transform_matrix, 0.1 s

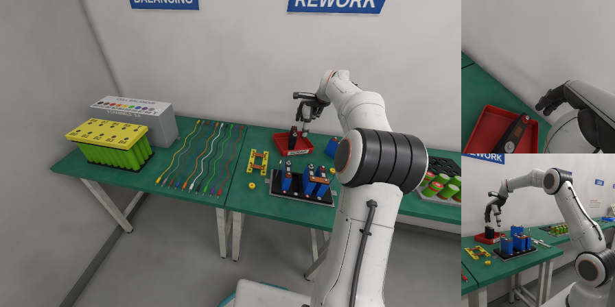R 830 -1 133, 0 -1 -100, 100 8 0, 122, tips 21 -5 177, 34 138 178, 9 139 178, -14 57 94, -30 55 84. Base. Camera 24 175 626, 72 16 -67, 22 -98 0
matrix: -0.076 0.997 0.004 0.830 0.997 0.076 -0.008 -0.001 -0.008 0.003 -1.000 0.133; gripper: 0.122; thumb: 0.021 -0.005 0.177; index: 0.034 0.138 0.178; middle: 0.009 0.139 0.178; ring: -0.014 0.057 0.094; little: -0.030 0.055 0.084
base: 0.000 0.000 0.000

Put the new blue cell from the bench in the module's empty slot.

matrix: -0.240 0.971 -0.004 0.819 0.971 0.240 -0.010 -0.050 -0.009 -0.006 -1.000 0.140; gripper: 0.123; thumb: 0.021 -0.006 0.177; index: 0.034 0.137 0.178
